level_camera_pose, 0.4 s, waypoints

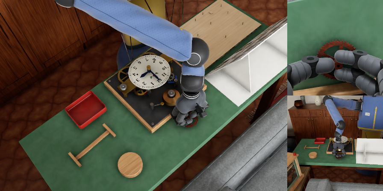R 73 1096 580, 0 100 0, -90 0 -43, 0, tips 0 -12 159, 15 8 160, -15 10 160. Camera 1929, -8 84 53, 100 10 0
R518774395500600500410500457000t500500500i500500500m500500500

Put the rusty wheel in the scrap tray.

R515756396500600500410500457000t500502499i500499500m500498499
